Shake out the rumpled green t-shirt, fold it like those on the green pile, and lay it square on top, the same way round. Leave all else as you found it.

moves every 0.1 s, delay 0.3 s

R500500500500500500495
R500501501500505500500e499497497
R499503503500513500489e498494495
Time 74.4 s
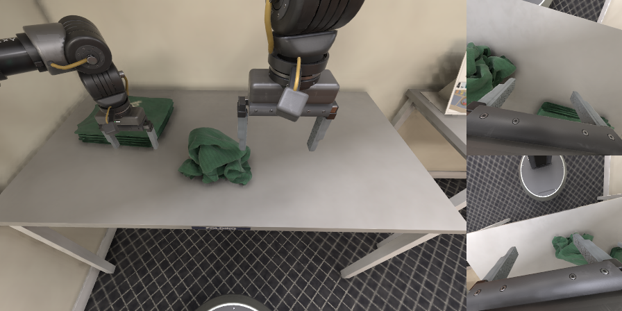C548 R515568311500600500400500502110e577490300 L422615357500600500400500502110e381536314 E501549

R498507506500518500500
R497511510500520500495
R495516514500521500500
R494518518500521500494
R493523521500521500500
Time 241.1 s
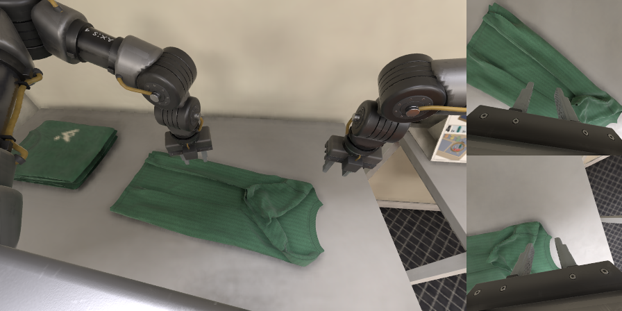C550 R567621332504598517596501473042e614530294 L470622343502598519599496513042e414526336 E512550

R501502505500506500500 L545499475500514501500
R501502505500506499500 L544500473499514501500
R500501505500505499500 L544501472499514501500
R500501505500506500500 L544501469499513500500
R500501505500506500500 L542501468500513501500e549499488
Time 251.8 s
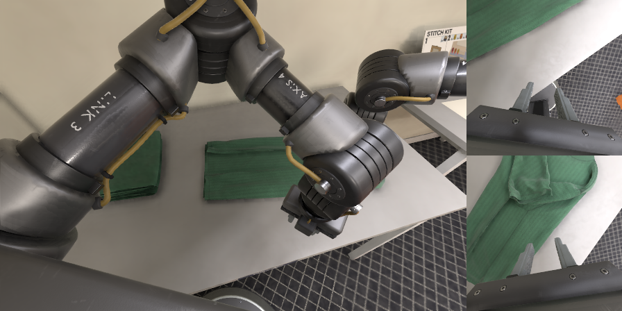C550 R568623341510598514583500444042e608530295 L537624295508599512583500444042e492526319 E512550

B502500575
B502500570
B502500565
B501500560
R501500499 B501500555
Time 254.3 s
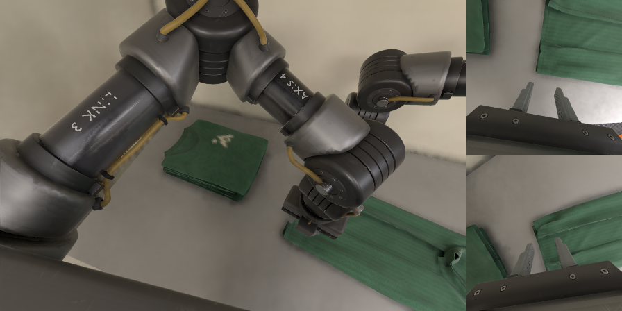C549 R569622341510598515583500444042e607530300 L537623295508599512582500443042e489526321 E512550

hold
hold
hold
hold
hold
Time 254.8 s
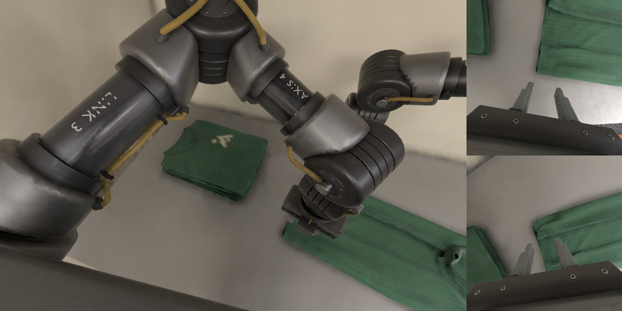C549 R568623341510598515583500444042e606530299 L537623295508599512583500444042e489526319 E512550

B508500504
B521500511
B532500517
B530501517
B519500512
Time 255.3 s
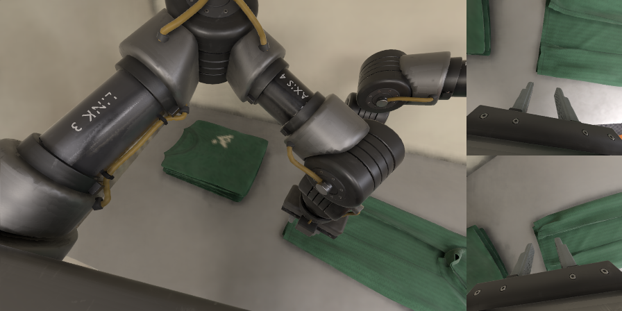C549 R569622342510598515583500444042e607530301 L537623295508599512583501444042e489526321 E512550

hold
hold
hold
hold
hold
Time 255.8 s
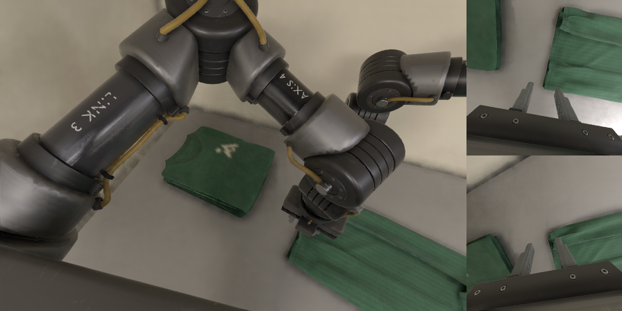C550 R568624339510599514583500444042e606529295 L536624293508599511583500444042e488526315 E512550

hold
hold
hold
hold
hold
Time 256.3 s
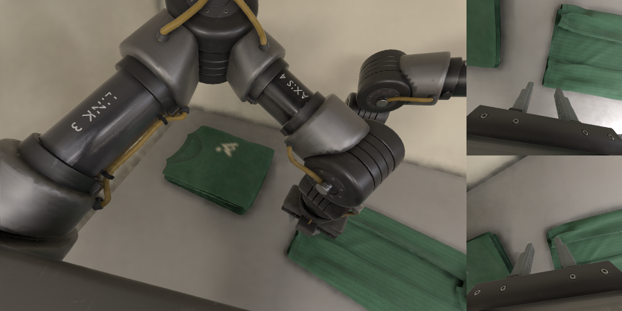C550 R568624340510599514583500444042e606530297 L537624294508599511583500444042e488526317 E512550

R499510499499500500500 L501510499499500500500
R499521496497500500505 L502520497497500500500
R499530492496500499500 L504529492496500500500
R500533490496500499503 L504532490495499499504
R499536489496500499500 L503535490495499499500
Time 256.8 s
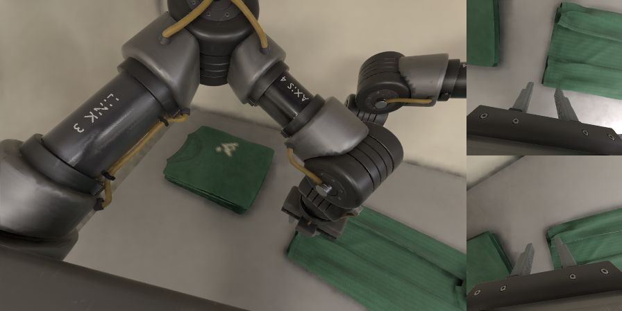C550 R568627340510599513583499444042e606532299 L537627293508599510583499444042e490529319 E512550

R499536491496500499500 L502535493495500499500e500542508
R499536494496499499500 L502535494495500499497e497543509
R500537496496499499500 L501536495495500499500e495544508
R500537497496500499500e495516505 L500536496497499499500e496542504
R501536497e493525505 L500535497498500500500e494545503
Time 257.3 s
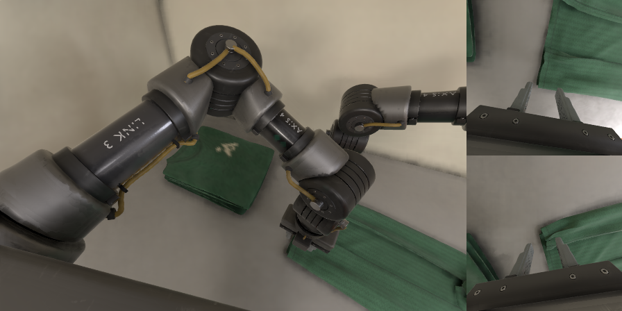C550 R568644336511599506583494444045e603544303 L539644290509600502583494445046e491547322 E512550

R501529498499500500500 L499529498499500500500e495536501
R500523498 L500522500
R500512499 L500512500
L500504499
hold
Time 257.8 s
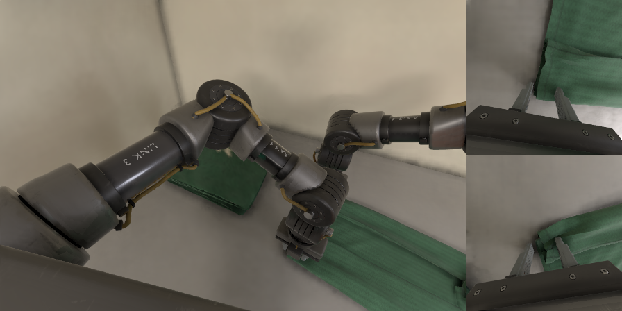C550 R568660334512599502583491445044e600555305 L539660288509600498583491445043e489565323 E512550

R500505499499500500492 L500503499499500500492
hold
L501502500
R500504499
L501502500
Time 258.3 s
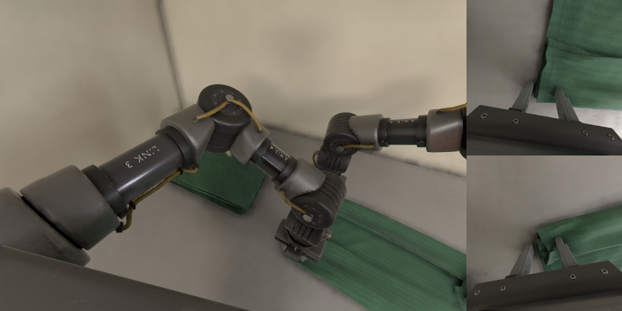C549 R568660335512599502583492445038e601556306 L539660289509600498583492445043e489566323 E512550

hold
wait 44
R500504499500499500490 L501502500500500500490
hold
hold
hold
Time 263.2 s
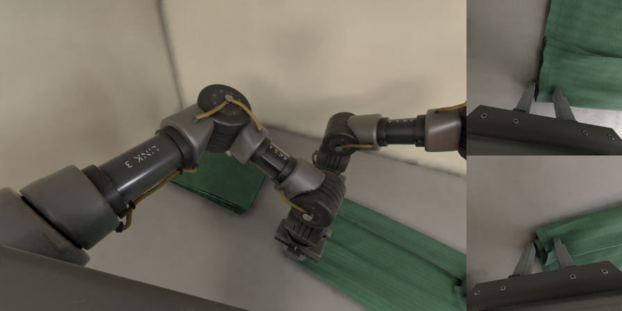C550 R568660335512599502583491445037e600556306 L539660289509600498583491445036e489566323 E512550

hold
hold
R500504500500501501490 L499502501501500500490
hold
R499504500
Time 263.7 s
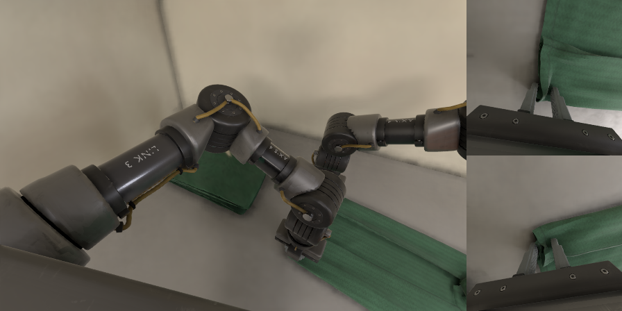C549 R568660335513599502583490445028e600555306 L539660288509600498583491445027e489566324 E512550

hold
R499504501500500501490 L499502501500500501491
hold
R500505500500500500496
R500504500
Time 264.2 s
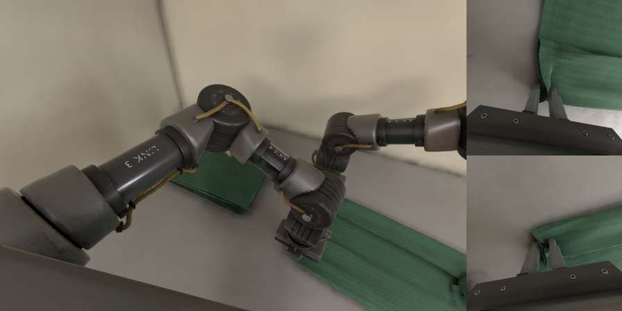C549 R568660335512599502583491445012e600555306 L539660288510600498583491445009e489566324 E512550

R500505500500500500495 L500503501500500500495
R500505500500500501495 L499503501500500500495
hold
hold
hold
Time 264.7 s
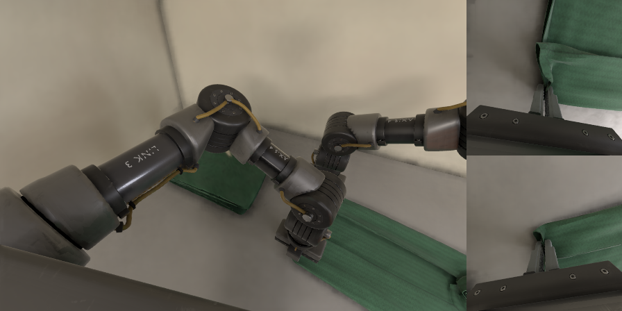C549 R568660335513599502583491445006e600555306 L539660289510599498583491445005e489566324 E512550

R499505500500500500490
R499504500 L499501501
R498497501 L499494502
R497489504 L498486504
R495480506 L497476505
R494473507 L495472505
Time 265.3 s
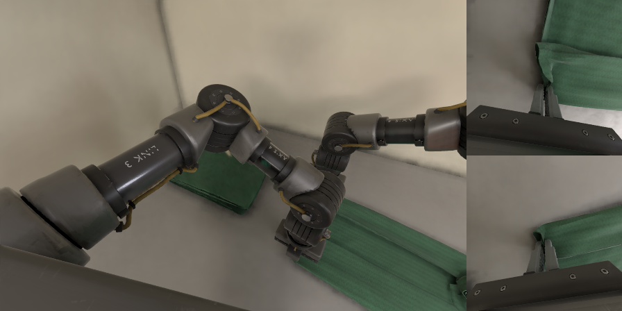C549 R568660335513599502583490445004e600555306 L539660289510600498583491445005e489565324 E512550

R495472506 L495474505
R497479504 L496481504
R499489503 L498490503
L500496501
hold
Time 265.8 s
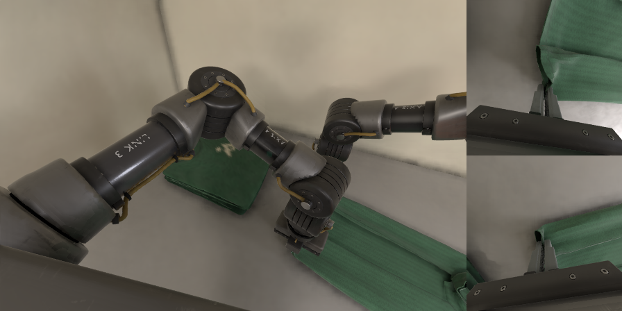C550 R566649337512599502583491445004e599548306 L537649291510600498583491445005e486557326 E512550

hold
hold
hold
hold
hold
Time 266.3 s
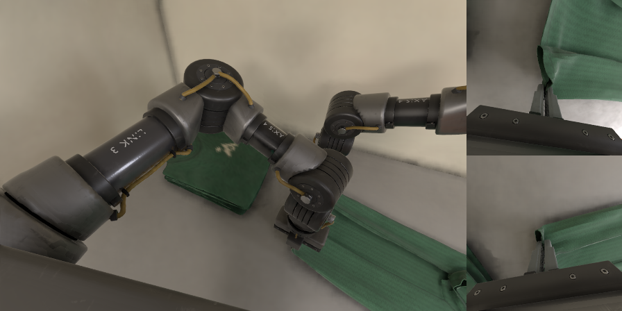C550 R566647338512599502583491445004e599547306 L537647291509600498583491445005e485556326 E512550

hold
R500494507501500500500 L497494509501500500500
R499487515502501500500 L494487519502501500500
R497481522503502499500 L491480527503501499500
R494478525503501499500 L490478529503501499500
R492476527503501499500 L489476529504501499500
R491475526503501499500 L488476527504501499500
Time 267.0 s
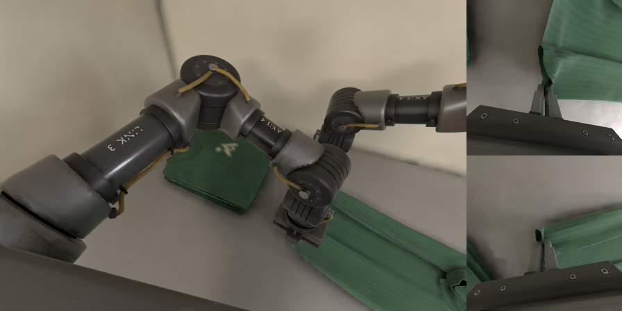C550 R566645341512599503583492444004e598546306 L536645295510600499583492445005e483554328 E512550

R489476524504501499500e481484504 L487476526504501499500
R488475523504500499500 L486476525504501499500
R486475523504500499500 L485476524504500499500
R485474523504500500500 L485476524505500500500e480474504
R484474523505499500500 L484476524505499500500e483466499
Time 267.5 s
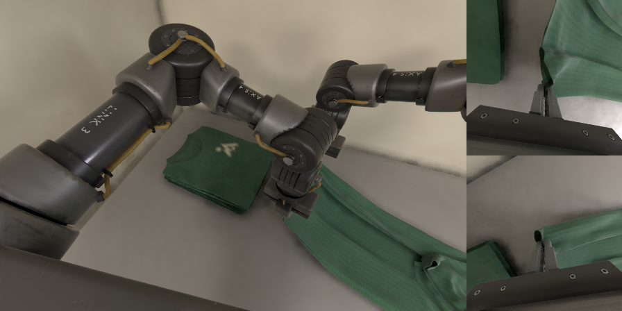C550 R562632354514599509581494442004e589537308 L530632310512599506582494442005e471541333 E512550

R483472524505499500500 L484473523505499500500e482463497
R482473524505499500500 L484472521504498500500e480469498
R481474524505498499500 L483473520504498500500e479476499
R479478522505498499500 L481477519504498500500e477481500
R476479520505498499500 L479480518504498499500e474484501
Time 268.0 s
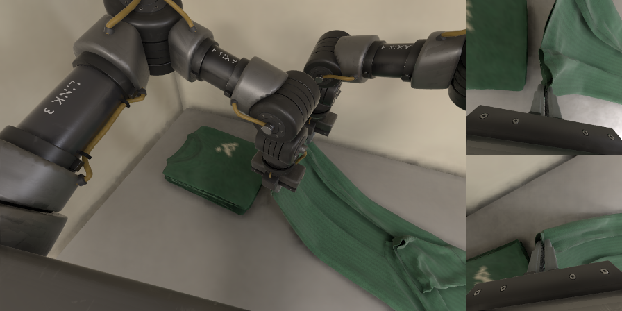C550 R554619366514598516582498443004e578530310 L522619321513598514582498443005e461526334 E512550

R472481518504498498500 L476482516504498499500
R469484516504498498500 L474483515504498498500
R467487515504498498500 L471486513504498498500
R466488516504497498500 L470488512504498498500
R464489516504497498500 L469489512504497498490
